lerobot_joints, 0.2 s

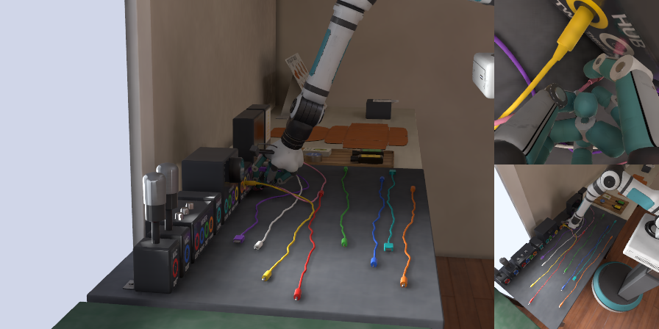R joints -9 64 94 84 -19 25, 682 13 19, 42 -26 -87, -27 -95 15, 26, tips 0 17 124, 25 -8 147, 15 22 146, 16 -10 102, 22 8 79. Torso joints 813. Base. Camera 359 1984 519, 19 -96 -21, -98 -19 0
{"j1.pos": -8.6, "j2.pos": 63.9, "j3.pos": 94.4, "j4.pos": 83.8, "j5.pos": -18.9, "j6.pos": 24.8, "grip.pos": 16, "thumb_x.pos": 0.0, "thumb_y.pos": 17.3, "thumb_z.pos": 124.3, "index_x.pos": 25.1, "index_y.pos": -8.0, "index_z.pos": 147.1, "middle_x.pos": 15.1, "middle_y.pos": 21.6, "middle_z.pos": 146.4, "ring_x.pos": 15.9, "ring_y.pos": -10.3, "ring_z.pos": 102.2, "little_x.pos": 22.4, "little_y.pos": 8.2, "little_z.pos": 78.9, "t1.pos": 812.7, "forward.pos": 0.0, "left.pos": 0.0, "turn_left.pos": 0.0}

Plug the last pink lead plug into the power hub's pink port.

{"j1.pos": -8.6, "j2.pos": 63.9, "j3.pos": 94.4, "j4.pos": 83.8, "j5.pos": -18.9, "j6.pos": 24.9, "grip.pos": 22, "thumb_x.pos": 0.0, "thumb_y.pos": 33.3, "thumb_z.pos": 96.0, "index_x.pos": 19.1, "index_y.pos": -6.0, "index_z.pos": 146.6, "middle_x.pos": 11.6, "middle_y.pos": 16.1, "middle_z.pos": 146.4, "ring_x.pos": 12.4, "ring_y.pos": -16.9, "ring_z.pos": 93.1, "little_x.pos": 19.9, "little_y.pos": 6.4, "little_z.pos": 93.8, "t1.pos": 812.7, "forward.pos": 0.0, "left.pos": 0.1, "turn_left.pos": 0.0}
